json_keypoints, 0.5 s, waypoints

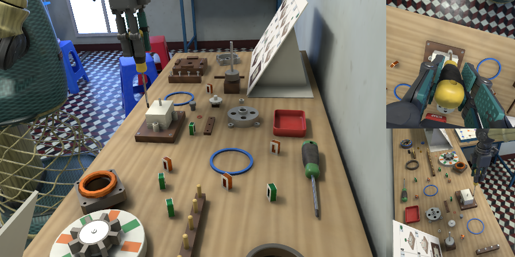R 532 -575 218, 2 -1 -100, 40 92 0, 31. Camera 563 -1341 423, 10 86 -51, 98 -16 -8
{"arm": {"points": [529.8, -574.3, 337.6, 521.9, -598.2, 217.6, 542.0, -551.8, 217.6]}}

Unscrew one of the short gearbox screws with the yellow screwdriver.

{"arm": {"points": [535.7, -571.3, 337.0, 515.1, -574.0, 217.1, 556.3, -572.4, 217.0]}}
